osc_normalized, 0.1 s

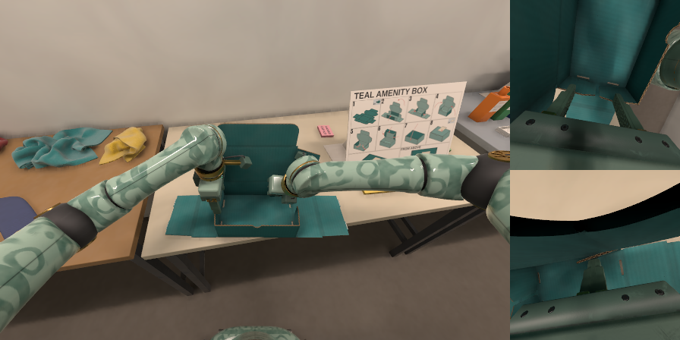R 508 -74 826, 41 19 -89, 3 -98 -20, 0. L 463 105 864, 2 0 -100, -100 1 -2, 69. Base. Head 0 49. Camera 158 0 1334, 66 0 -75, 0 -100 0

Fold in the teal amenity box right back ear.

[-0.084, -0.038, 0.140, 0.065, 0.053, 0.018, 1.00, 0.000, 0.000, 0.000, 0.000, 0.000, 0.000, -0.26, 0.000, 0.000, 0.000, 0.000, 0.000]
